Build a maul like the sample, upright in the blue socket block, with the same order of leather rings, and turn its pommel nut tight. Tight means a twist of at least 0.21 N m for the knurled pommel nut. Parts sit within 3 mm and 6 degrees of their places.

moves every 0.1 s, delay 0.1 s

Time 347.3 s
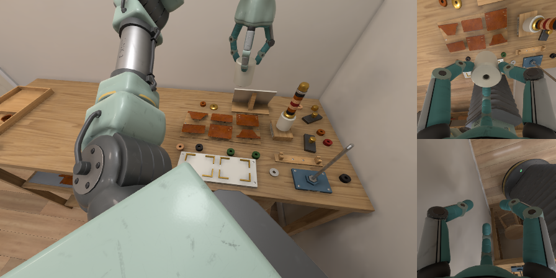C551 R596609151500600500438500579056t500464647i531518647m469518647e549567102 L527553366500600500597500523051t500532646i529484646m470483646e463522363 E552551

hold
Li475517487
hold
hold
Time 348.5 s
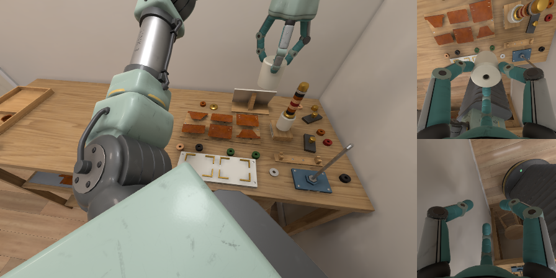C551 R596609151500600500438500579056t500464647i531518647m469518647e549567102 L546546348500600500597500523051t500533646i529484646m470483646e483515359 E552551

L545496454
L546498454
L546500454
L546502454
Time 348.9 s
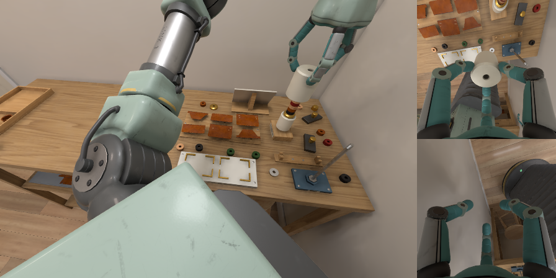C551 R596609151500600500438500579056t500464647i531518647m469518647e548567102 L562545333500600500597500523051t500533646i529484646m470483646e500512354 E552551

L545505454
L545507455
L544510455
L543513457e550512470
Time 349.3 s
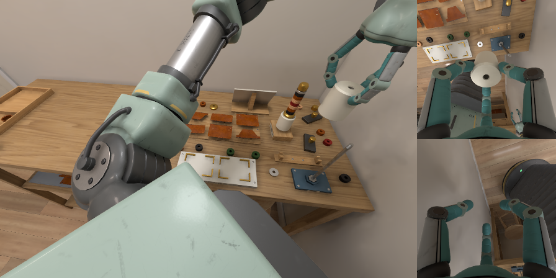C551 R596609151500600500438500579056t500464647i531518647m469518647e548567102 L577548318499600500597501523051t500533646i529484646m470483646e517513345 E552551

L538515461
L532517467
L522516476
L513513485
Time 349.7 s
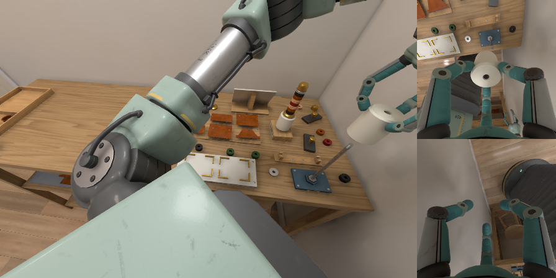C551 R596609151500600500438500579056t500464647i531518647m469518647e548567102 L589554307499600500597501523051t500533646i529484646m470483646e529517337 E552551

L505508493
hold
Lm525518487
hold
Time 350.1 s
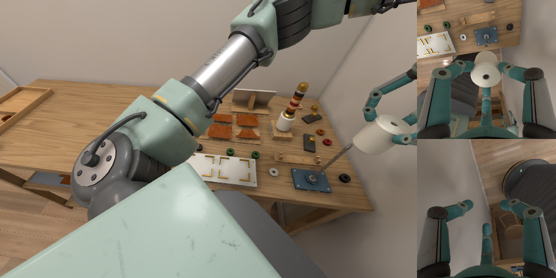C551 R596609151500600500438500579056t500464647i531518647m469518647e548567102 L590556305500600500597500523051t500533646i529484646m470483646e531519336 E552551

hold
hold
hold
hold
L498498501
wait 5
L500504507
L502510515499500499500
